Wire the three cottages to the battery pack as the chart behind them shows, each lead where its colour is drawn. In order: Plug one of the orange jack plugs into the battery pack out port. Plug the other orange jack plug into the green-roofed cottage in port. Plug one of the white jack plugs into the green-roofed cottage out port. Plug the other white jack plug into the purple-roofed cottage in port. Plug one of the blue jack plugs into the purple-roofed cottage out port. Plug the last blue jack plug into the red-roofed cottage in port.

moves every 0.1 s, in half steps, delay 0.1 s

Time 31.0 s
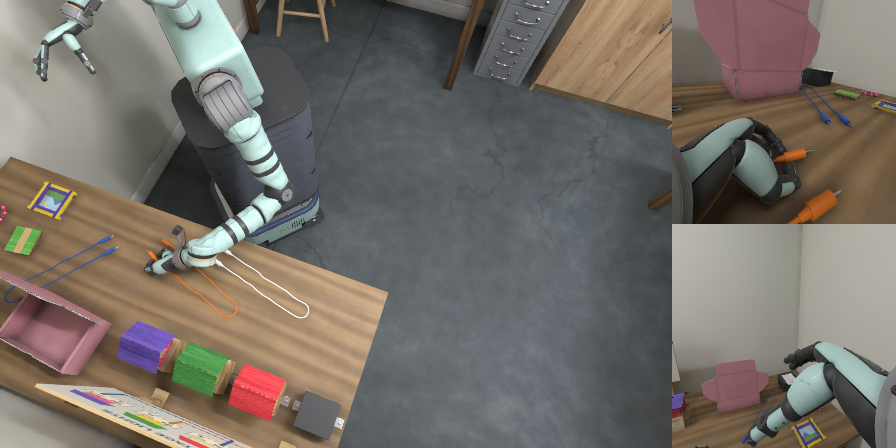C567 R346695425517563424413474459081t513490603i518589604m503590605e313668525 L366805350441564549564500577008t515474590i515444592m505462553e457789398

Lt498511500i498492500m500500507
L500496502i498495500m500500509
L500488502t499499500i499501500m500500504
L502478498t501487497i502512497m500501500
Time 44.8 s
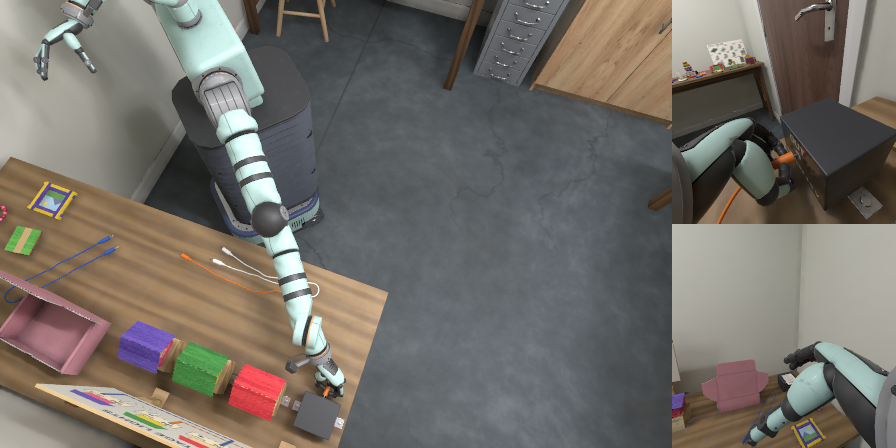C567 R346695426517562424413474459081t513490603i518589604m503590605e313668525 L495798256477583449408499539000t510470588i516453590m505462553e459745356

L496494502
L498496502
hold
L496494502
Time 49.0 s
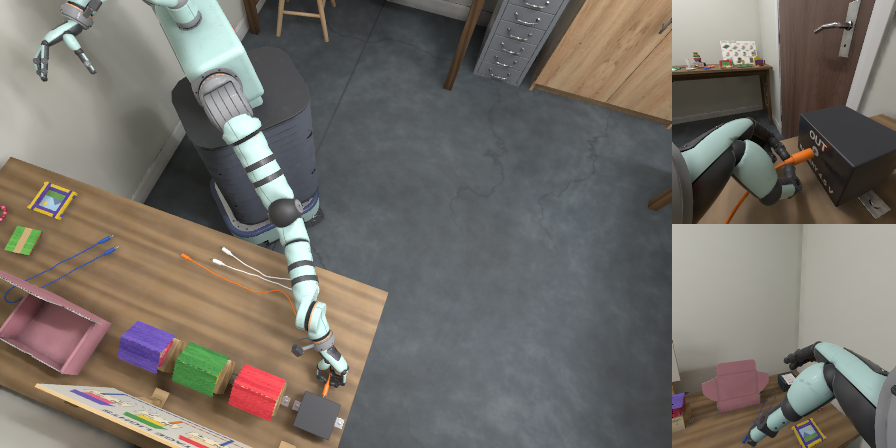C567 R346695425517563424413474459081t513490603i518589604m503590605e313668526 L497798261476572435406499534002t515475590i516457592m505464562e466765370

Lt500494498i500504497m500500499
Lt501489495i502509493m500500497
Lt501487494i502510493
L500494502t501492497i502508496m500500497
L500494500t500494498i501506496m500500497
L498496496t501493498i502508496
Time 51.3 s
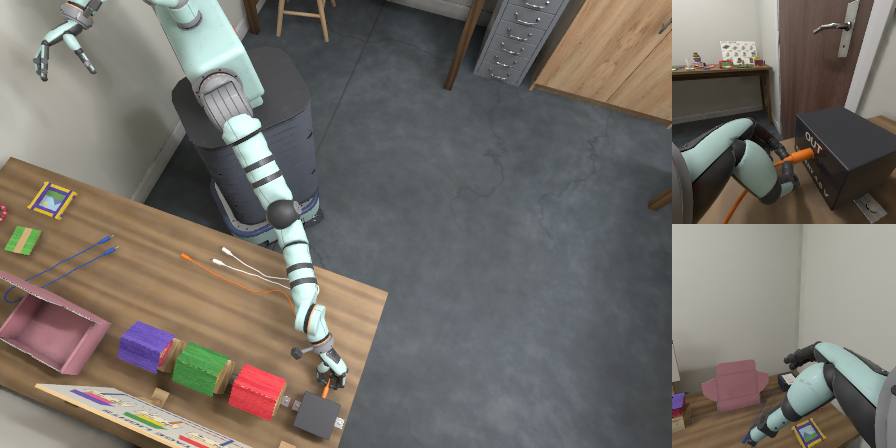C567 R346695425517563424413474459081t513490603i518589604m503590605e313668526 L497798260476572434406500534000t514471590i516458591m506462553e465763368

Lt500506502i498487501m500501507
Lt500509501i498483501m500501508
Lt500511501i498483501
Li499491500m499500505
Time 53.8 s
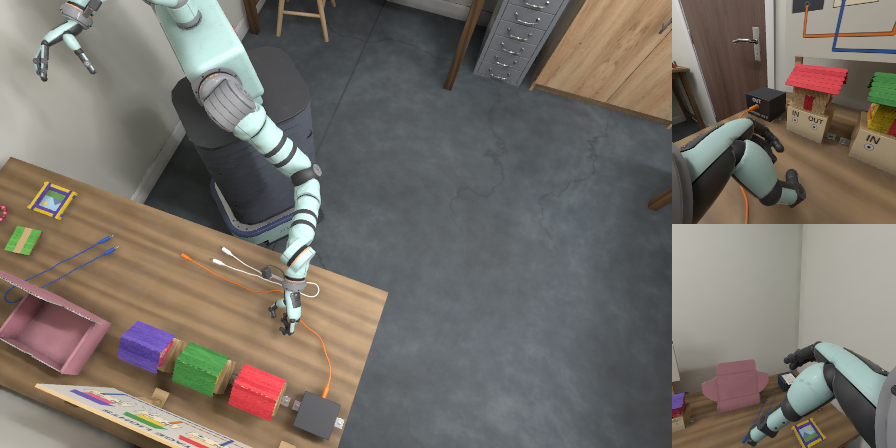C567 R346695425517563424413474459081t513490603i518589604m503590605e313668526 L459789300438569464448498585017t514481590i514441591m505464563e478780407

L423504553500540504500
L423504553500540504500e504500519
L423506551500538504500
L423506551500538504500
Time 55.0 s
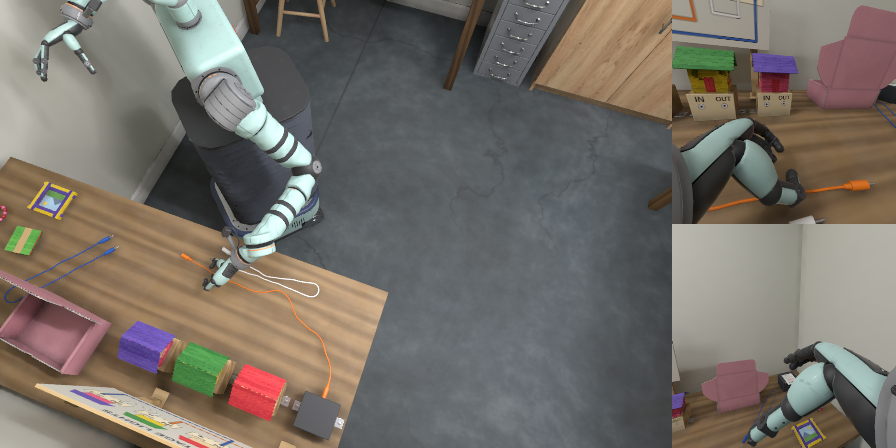C567 R346695425517563424413474459081t513490603i518589604m503590605e313668525 L408795336428565523530500595017t514481590i514441591m505464563e478782413

L465500524500518502500
L482498512502510502500
L491498507
L495496505500502500500
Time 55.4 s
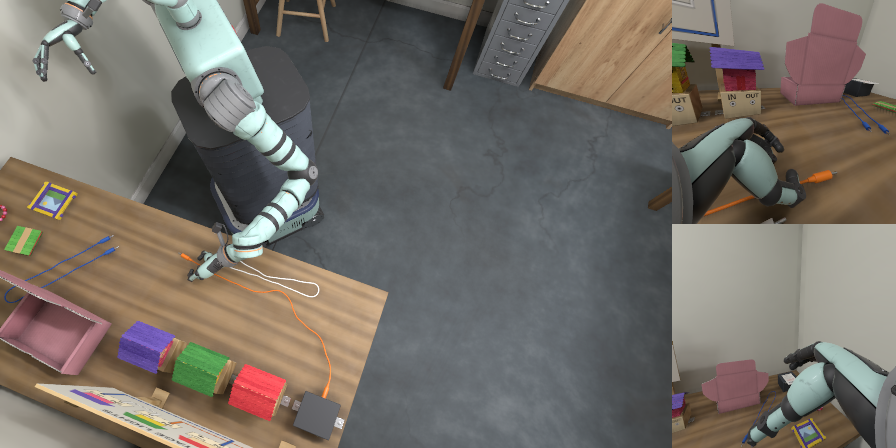C567 R346695425517563424413474459081t513490603i518589604m503590605e313668525 L399796342431564534544500590017t514481590i514441591m505464563e476782410

hold
hold
hold
L493502505
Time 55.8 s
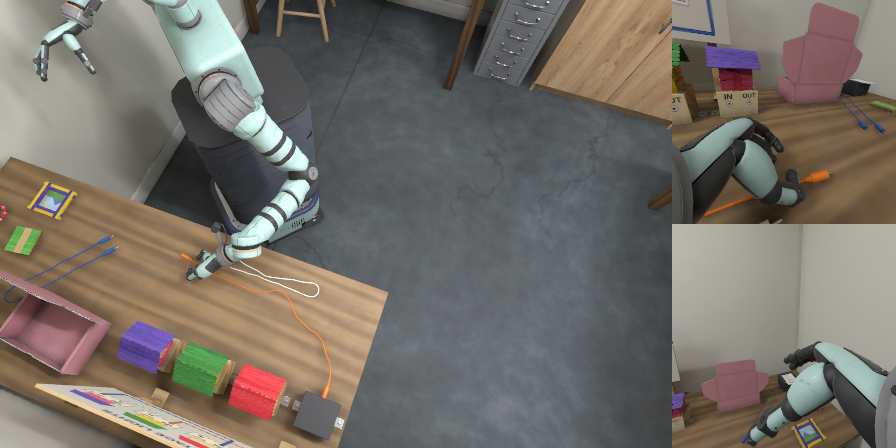C567 R346695425517563424413474459081t513490603i518589604m503590605e313668525 L398795342432564535545500589017t514481590i514441591m505464563e476782410

L484508512500502500500
L474516519500504500500
L465520524498506500500
L467522522
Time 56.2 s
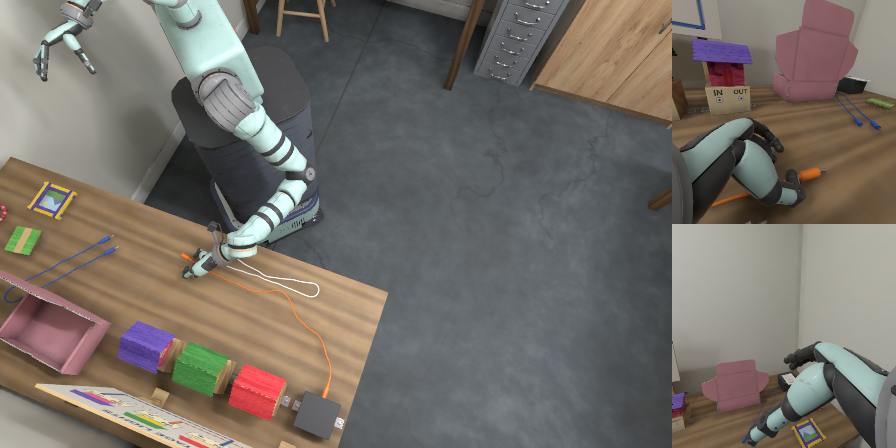C567 R346695425517563424413474459081t513490603i518589604m503590605e313668525 L394799345432564536547500588017t514481590i514441591m505464563e473784411

L476518517500502502500
L482516514500502502500
L489516509e483512508
L493516507e485510508
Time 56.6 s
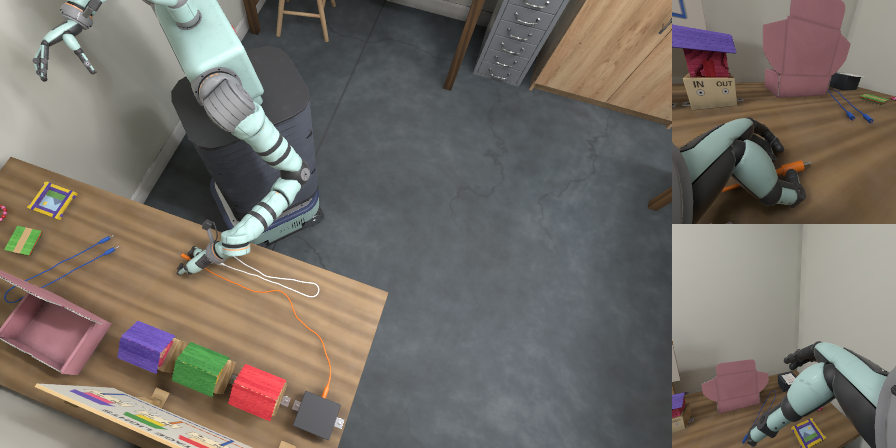C567 R346695425517563424413474459081t513490603i518589604m503590605e313668525 L388804348433564537548501587017t514481590i514441591m505464563e469787413

L495512505e489506505
L498506504e494502501
Le496502502
Lt499495500i500504501
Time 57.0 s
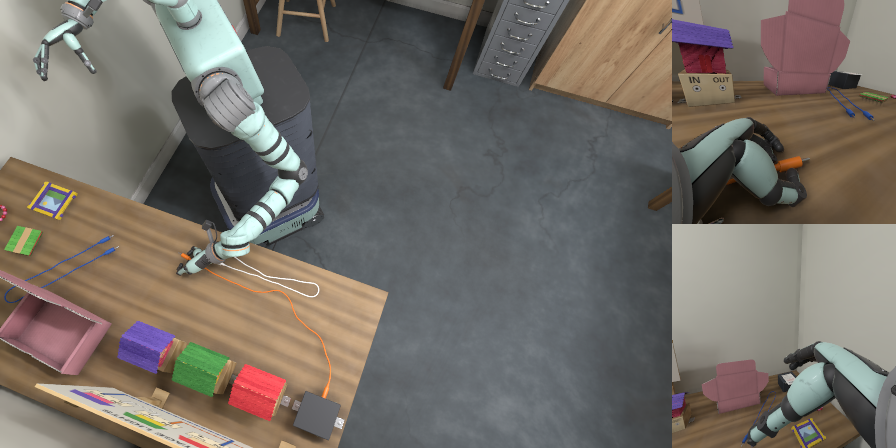C567 R346695425517563424413474459081t513490603i518589604m503590605e313668525 L388805349433564537548501587016t515481590i514441591m505464563e467788414

hold
hold
Li500504501
Lt499498500i500504501
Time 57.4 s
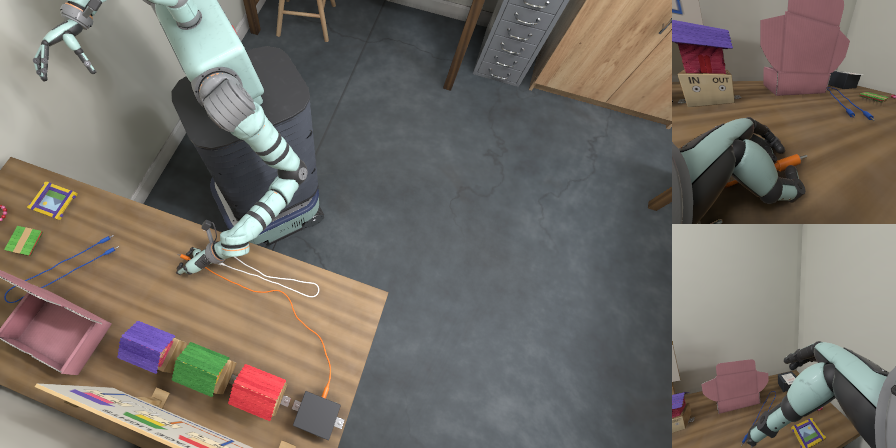C567 R346695425517563424413474459081t513490603i518589604m503590605e313668525 L387806349433564536548501588012t515478590i515443591m505464562e467788414

Lt499498500
Lt499497500i500504500
Lt499497500i500505500
Lt499497500
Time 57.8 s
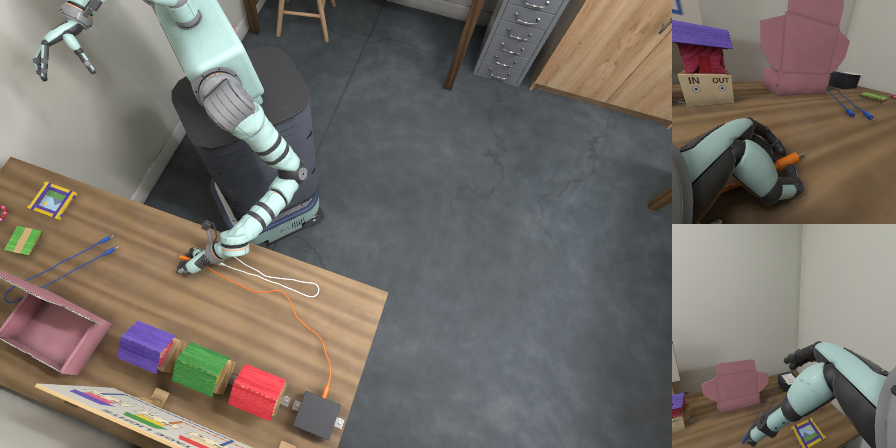C567 R346695425517563424413474459081t513490603i518589604m503590605e313668525 L387806349433564536548501587008t516476590i515446591m505464562e467788414

Lt499497500i500504500
Lt499497500i500504500
Lt499502500i500504501
Li500504501
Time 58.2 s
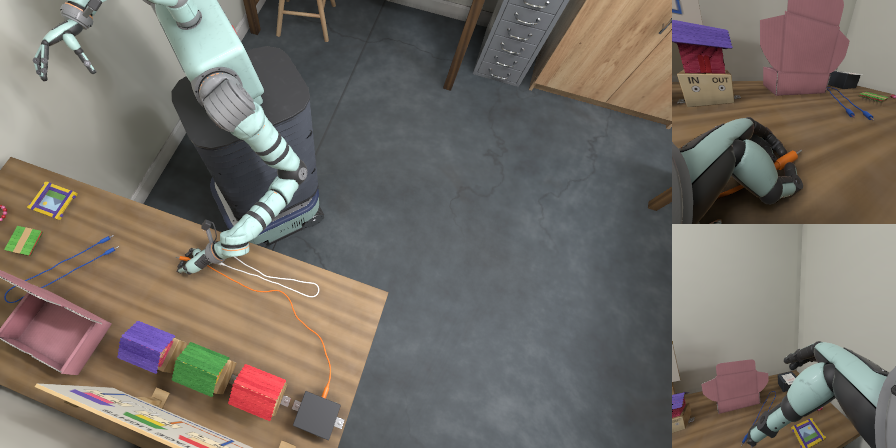C567 R346695425517563424413474459081t513490603i518589604m503590605e313668525 L387806349433564537548501587005t516474591i515450591m505464562e467788414

Lt499498499i500502499
Lt500491496i501506496m500500498
Lt500486494i502511493m500500497
L502500504t500486493
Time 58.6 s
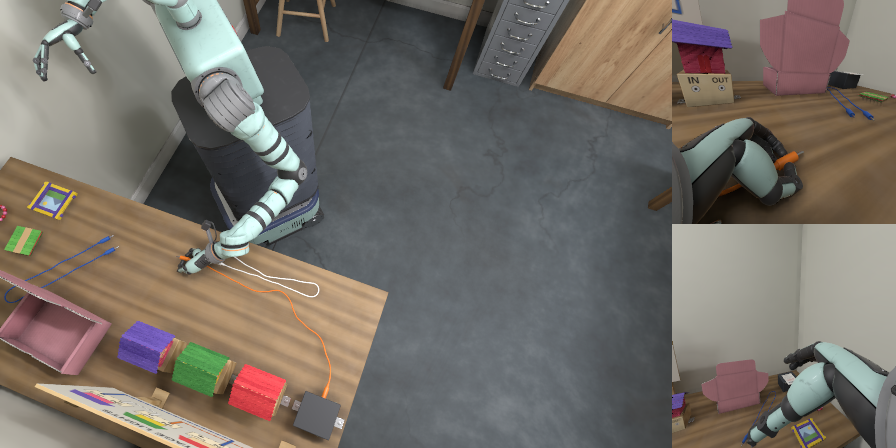C567 R346695425517563424413474459081t513490603i518589604m503590605e313668525 L387806349433564536549501587003t516474590i516452590m505463562e467788414

L502494502t501486494i502512494
L502488502m501500497
L502482502t501487494i500510494
L502472502t501490496i502507496m500500497
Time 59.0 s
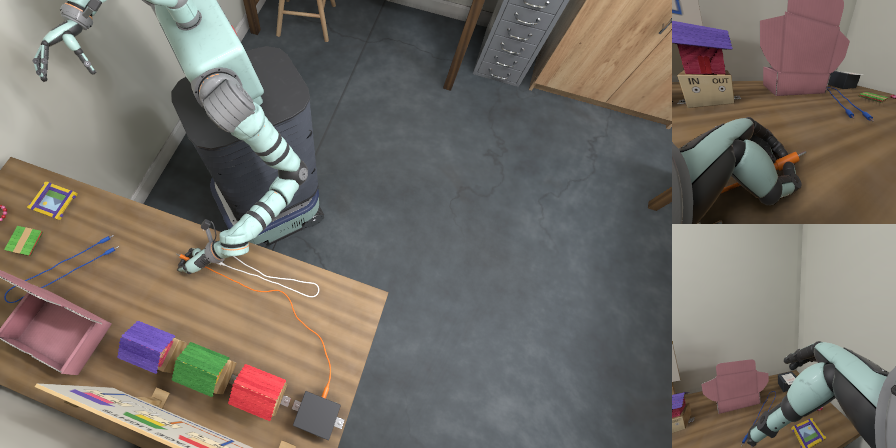C567 R346695425517563424413474459081t513490603i518589604m503590605e313668525 L387804349433564537548501587002t515472590i515453591m505462559e468788414

L500462502t501491496i502507495
L500462502m500500498
L502470502i500509494m500500498
L502480502t502492497i500508495m500500498e501498494
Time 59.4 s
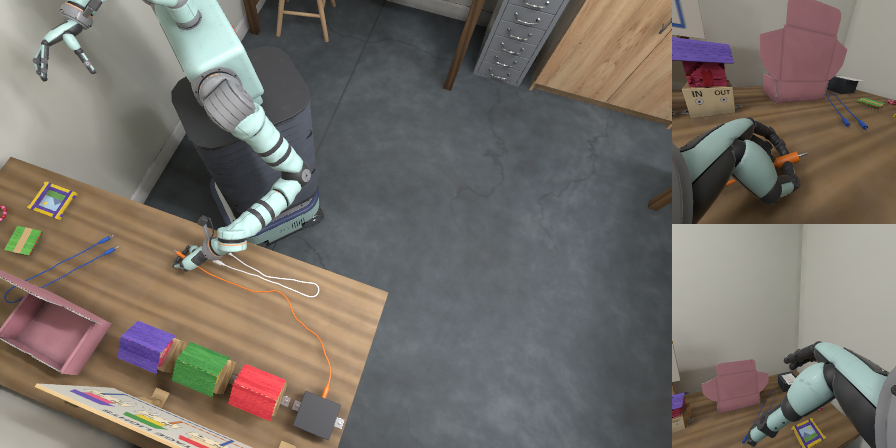C567 R346695425517563424413474459081t513490603i518589604m503590605e313668525 L387797349433564537548501588002t515472590i517452591m505462556e470786411

Lt502496498i500505497m500500498e496502498
Lm500500498
L500496502m500500498
hold
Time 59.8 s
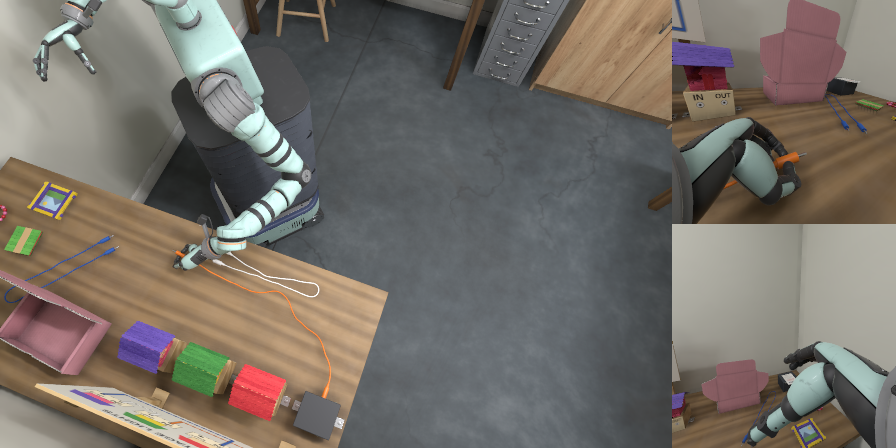C567 R346695425517563424413474459081t513490603i518589604m503590605e313668525 L387796349433564537548500587002t515472589i515453591m505462554e470786411

hold
L506496497500496500500t500494498
L513496492500490498500t501491497i502508495
L520496482500480498500
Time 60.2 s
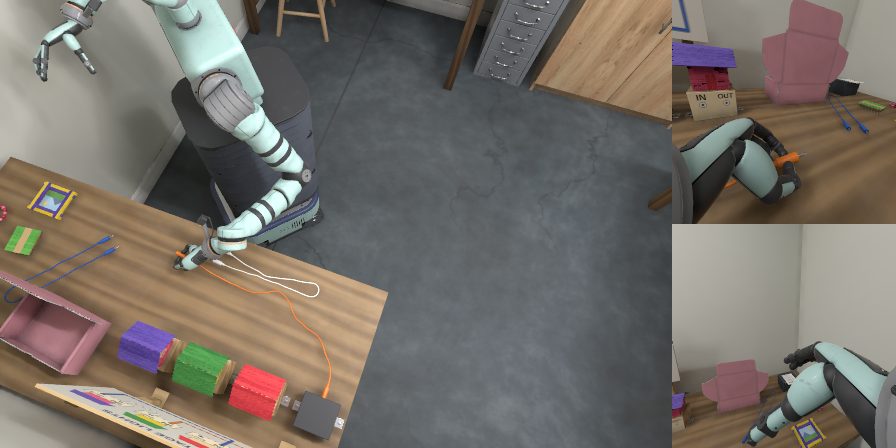C567 R346695425517563424413474459081t513490603i518589604m503590605e313668525 L388796348432564535546500589002t515472589i515453591m505462553e470786411

L527496473500472498500t502490496i502510494
L534496468500468498500
L537496464500464498500t502489495i502512493e483510522
L537496464500464498500t502486494i503513492e477514521
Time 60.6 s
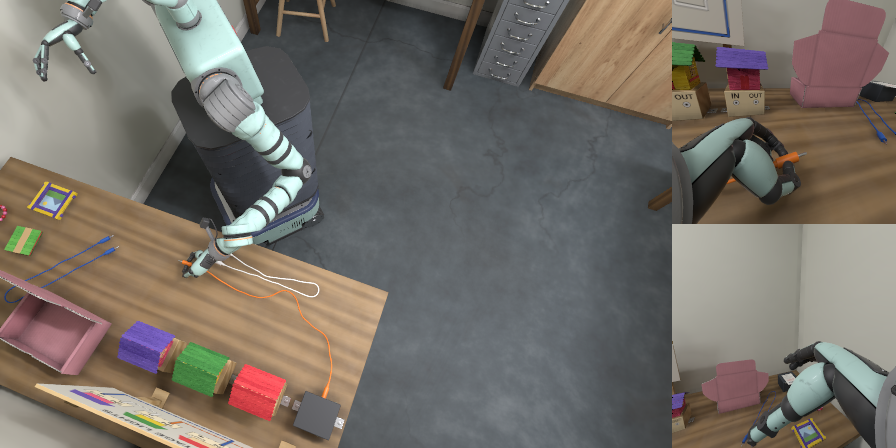C567 R346695425517563424413474459081t513490603i518589604m503590605e313668525 L394796341427565520526499597001t515472590i515453591m505462553e470787414

L537496464500464498500t502484492i503515490e490506513
L537496464500462496500t503482490i504517488e501500506
L537494464500462496500t503480489i504519486e491504505
L537496464500462498500t504479487i505520484e492504501
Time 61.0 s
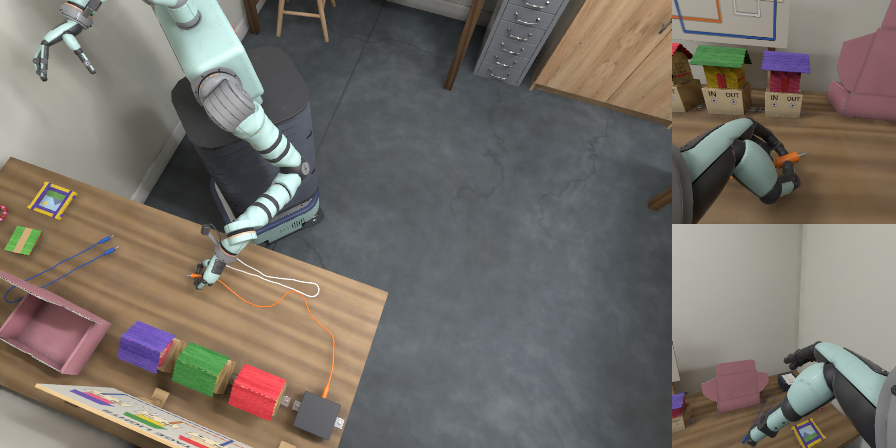C567 R346695425517563424413474459081t513490603i518589604m503590605e313668525 L402795331425567500498498600001t515471590i516453592m505462553e468788417

L537496464500462498500e490506497
L537496464500464496500e491504493
L535496464500464496500e483506490
L535496462500462498500e473510489
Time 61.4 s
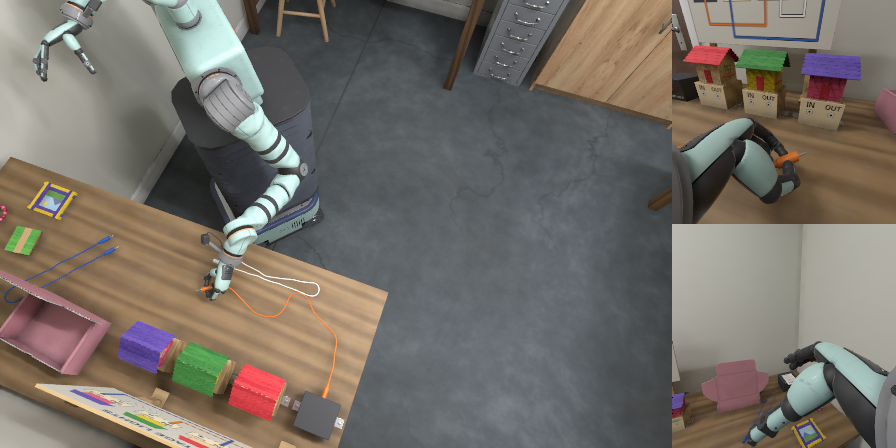C567 R346695425517563424413474459081t513490603i518589604m503590605e313668525 L411795322430568480470497595001t515471590i515452592m505462553e467789417

L535496462500462496500e478508483
L533494464500462496500e472510480
L535494464500462496500
L535496462500462496500
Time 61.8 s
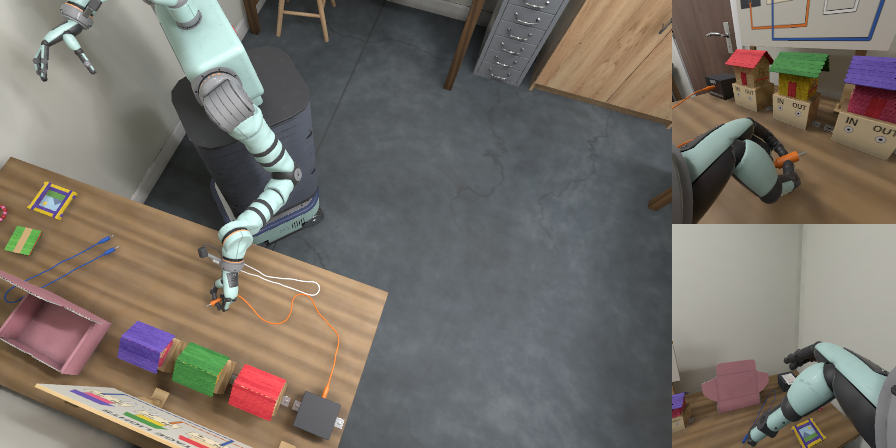C567 R346695425517563424413474459081t513490603i518589604m503590605e313668525 L419795312439569462444497583001t515471590i515452592m505462553e462790413

L533496462500462498500
L533496462500462496500
L533494462500462496500
L533494462500462496500
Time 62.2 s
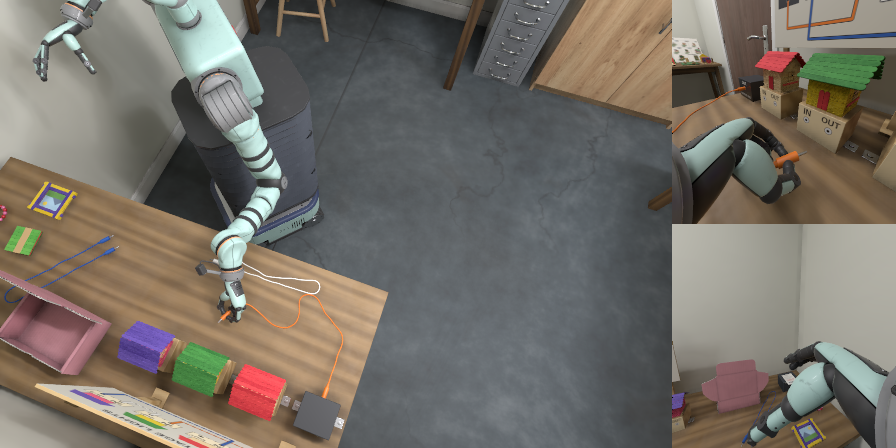C567 R346695425517563424413474459081t513490603i518589604m503590605e313668525 L427795303454571447423498564001t516471590i515452592m505462553e451793408

L529496459500464496500
L523498460500470496500e465494457
L515500463500476498500
L504504464500484498500
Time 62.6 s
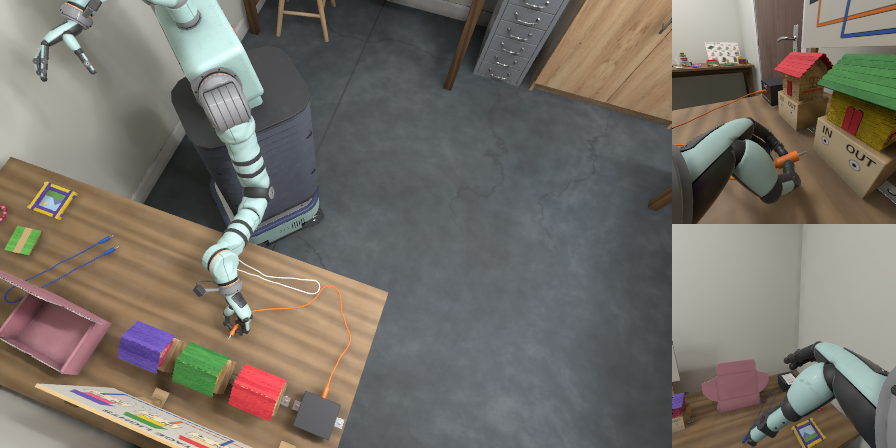C567 R346695425517563424413474459081t513490603i518589604m503590605e313668525 L433795293469572438410499544001t516471590i515453592m505462553e441793399

L498506468500492498500
L493504473
L492502479
L495502489t503481488i505519485
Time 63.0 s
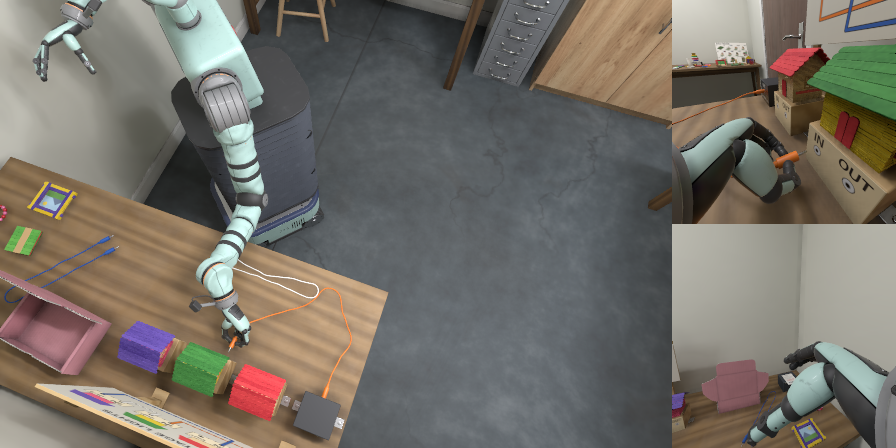C567 R346695425517563424413474459081t513490603i518589604m503590605e313668525 L432797286473572436408500539001t516471590i515452592m505462553e437791392

Lt502485491i504516488m500499499
Lt501489495i503512492m500499498
Lt501491496i503511493m500500499
hold
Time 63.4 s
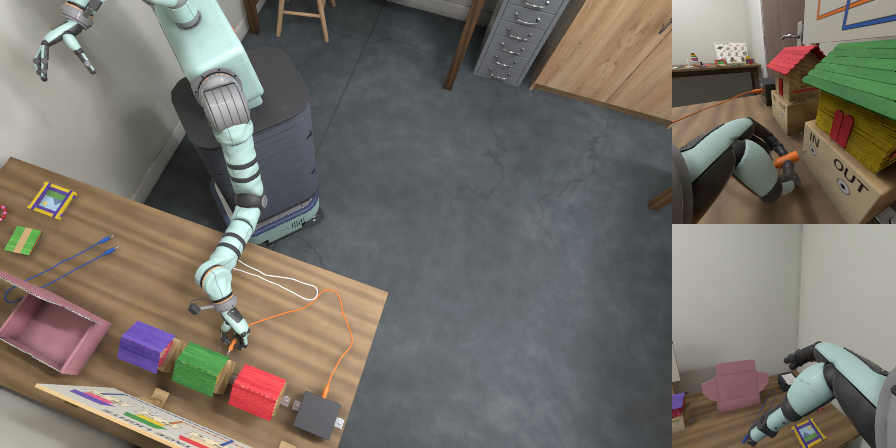C567 R346695425517563424413474459081t513490603i518589604m503590605e313668525 L432797285473572436408500539001t516471590i515452592m505461552e437790391

hold
hold
L500494500502500498500
L498494498508500497500
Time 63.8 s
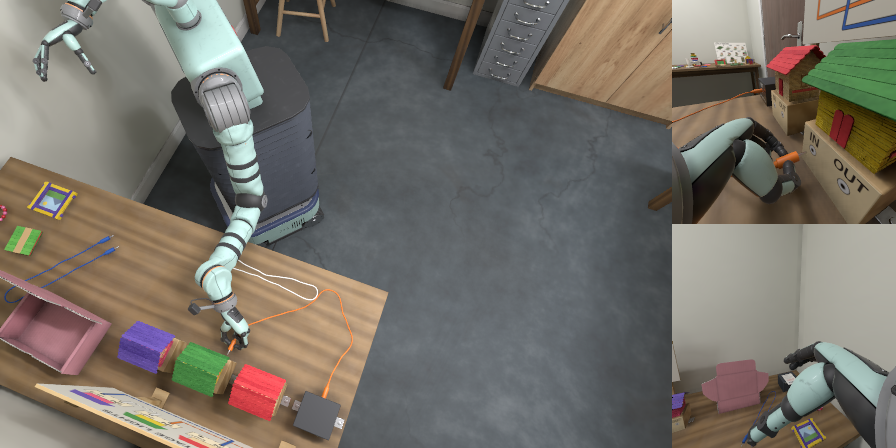C567 R346695425517563424413474459081t513490603i518589604m503590605e313668525 L432797285473572436408500539001t516471590i515453592m505462552e437790391

L498496496510500497500
L498496496508500497500
L498494496
L498494496502500498500
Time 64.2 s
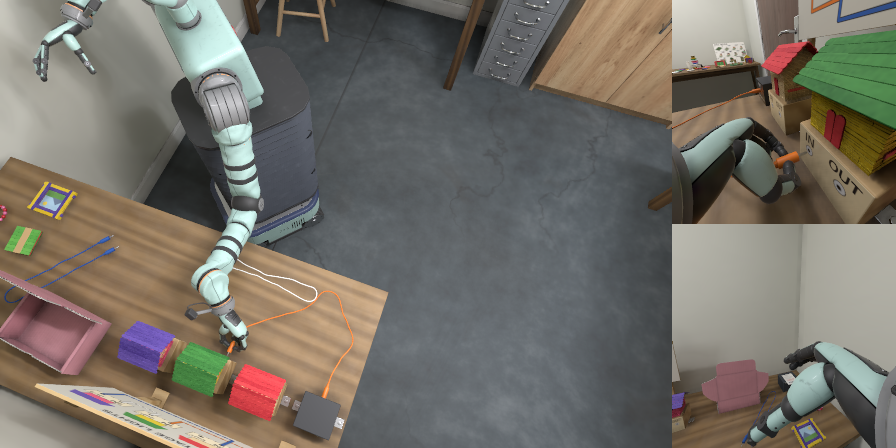C567 R346695425517563424413474459081t513490603i518589604m503590605e313668525 L431797283475577441408499539001t516471590i515453592m505462552e435789388

L498496498
L498496498
L498496496
L498496496
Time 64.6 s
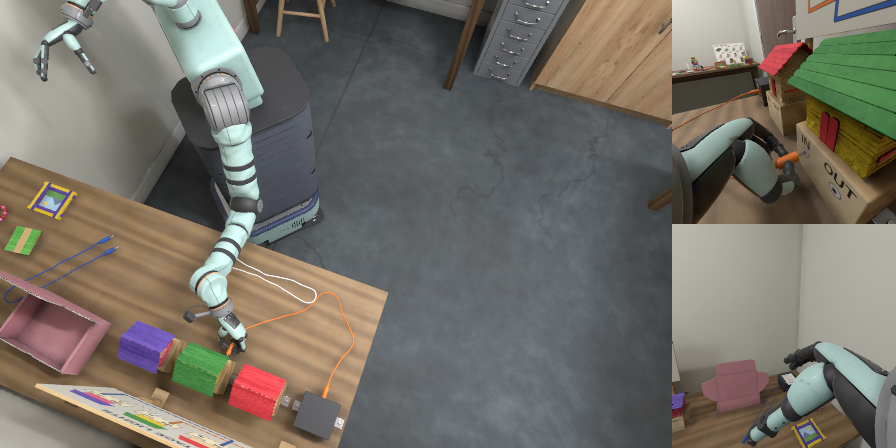C567 R346695425517563424413474459081t513490603i518589604m503590605e313668525 L431797282476578442408500539001t516471590i515453592m505462552e434788386

Lt501489495i503512492m500500501
Lt502487494i503514490
Lt502485492i504516488
Lt502483491i504517487
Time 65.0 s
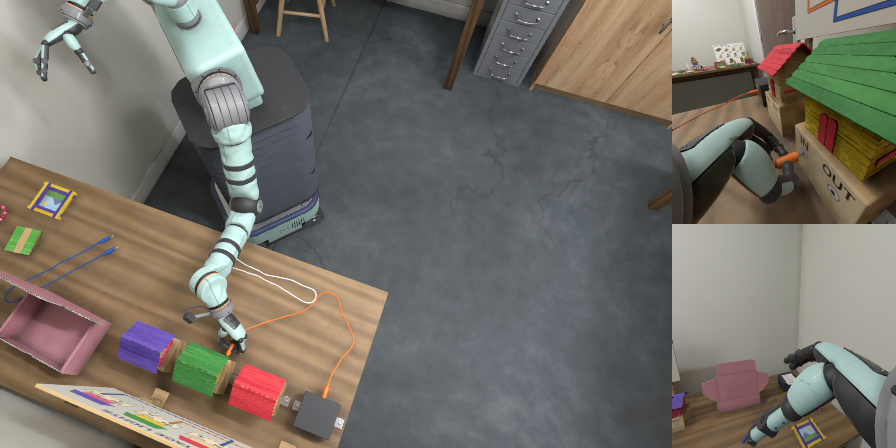C567 R346695425517563424413474459081t513490603i518589604m503590605e313668525 L431797282476578442408500539001t515471590i515453592m505462552e434788386

Lt503481489i505519485
Lt503479487i505520483
hold
L498496498
L497496496
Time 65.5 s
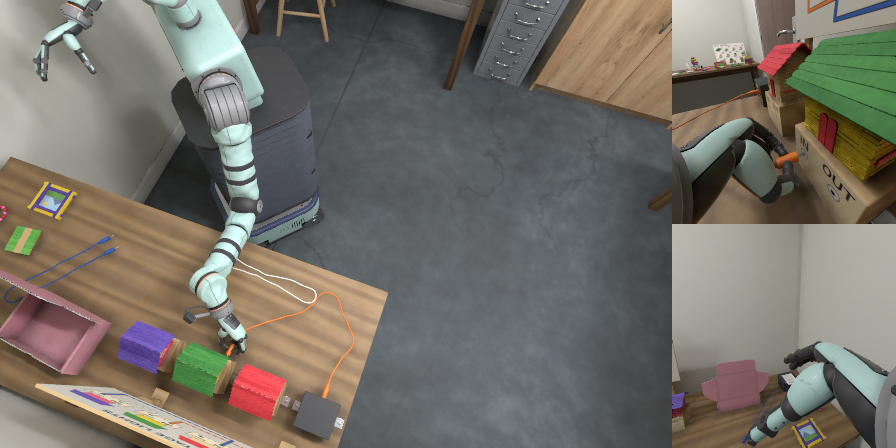C567 R346695425517563424413474459081t513490603i518589604m503590605e313668525 L431797282476578442408500539001t515471590i515452592m505462553e434788386

L497496496
L495496493
L495496493
L495496491
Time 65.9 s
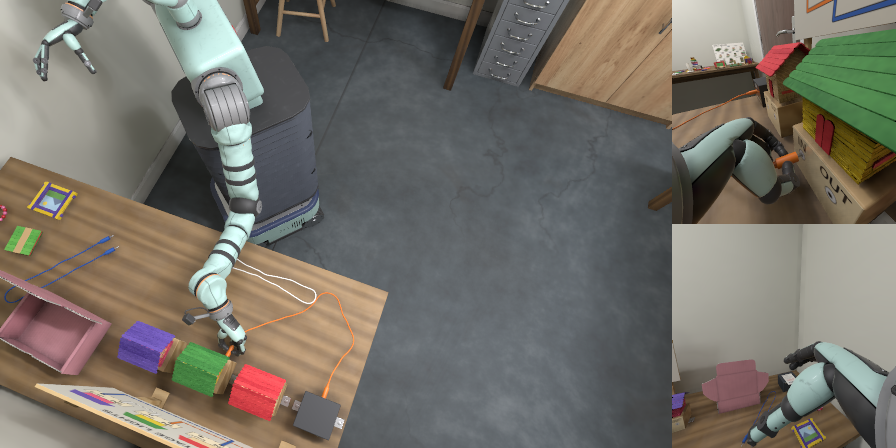C567 R346695425517563424413474459081t513490603i518589604m503590605e313668525 L431797281476578442408500538001t514471590i515452592m505462553e434787385

L495498489
L495498487
L494498485
L492498485
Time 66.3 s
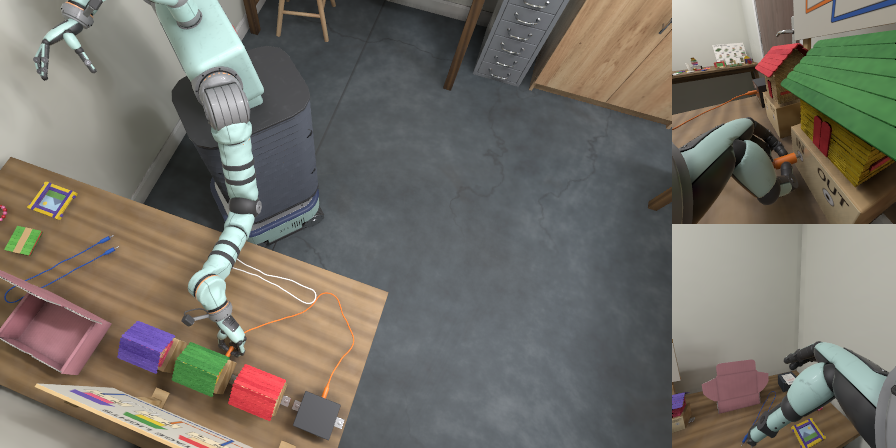C567 R346695426517562424413474459081t513490603i518589604m503590605e313668525 L431797280476578442408500538001t512471590i515452592m505462553e433787384

L492498485
L494498485
L494498485
Lt507479487i505520485
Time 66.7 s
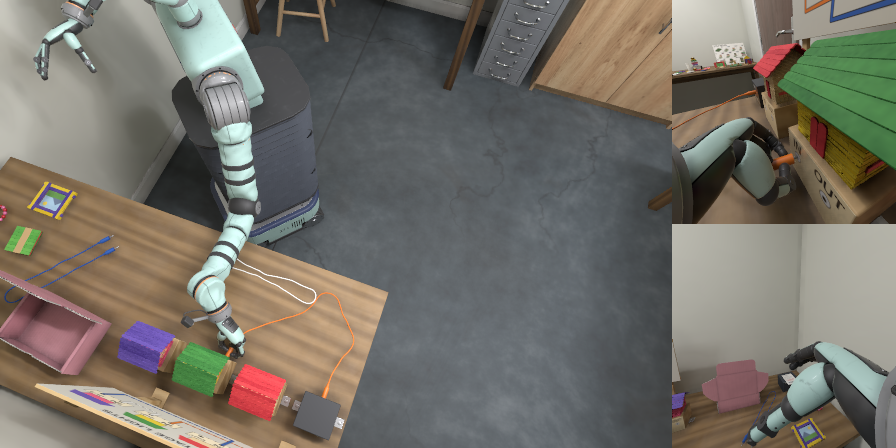C567 R346695426517562424413474459081t513490603i518589604m503590605e313668525 L430797279476578442408500538001t510471589i515453591m505462553e433787383

L495496493e505496495
L498496498
L498498500
L498498502
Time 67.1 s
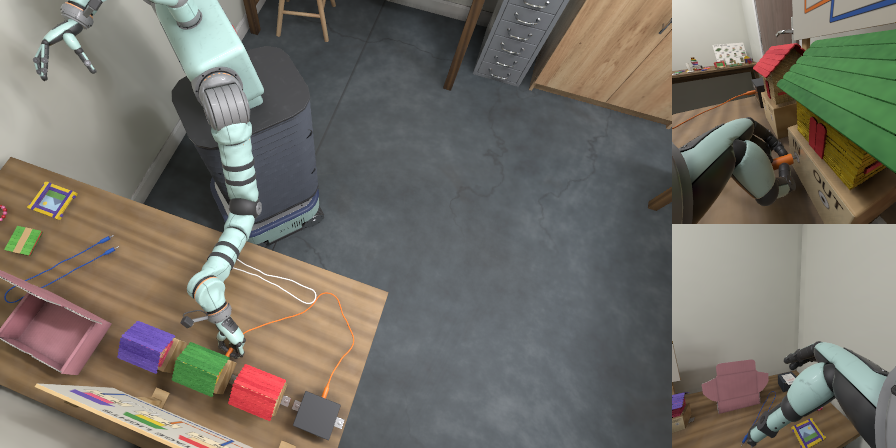C567 R346695425517563424413474459081t513490603i518589604m503590605e313668525 L430797279476578442408500538000t510470589i515452592m505462553e434787383

hold
hold
L498496500
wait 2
L498496498t506482489i504518486
L497496494t506483491i504517488
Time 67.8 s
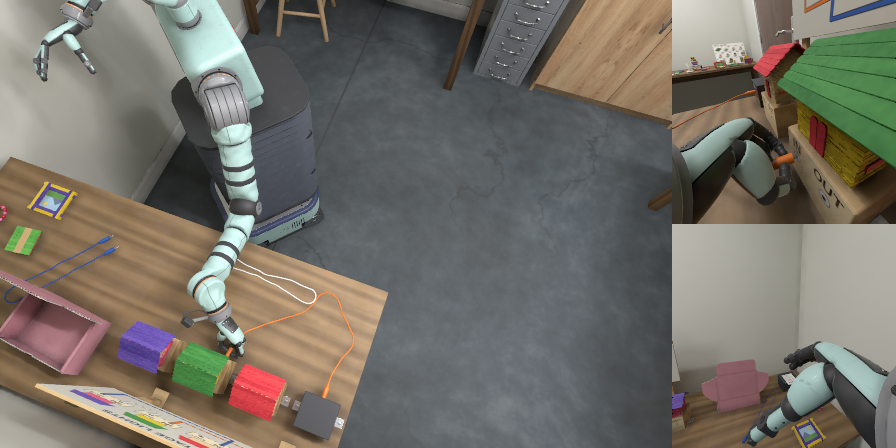C567 R346695425517563424413474459081t513490603i518589604m503590605e313668525 L430797280476578442408500538000t511470589i515452592m505462553e434787384

Lt506484492i504516489
Lt504488494i502512492
Lt501496498i501505498
Lt500501500i499500500
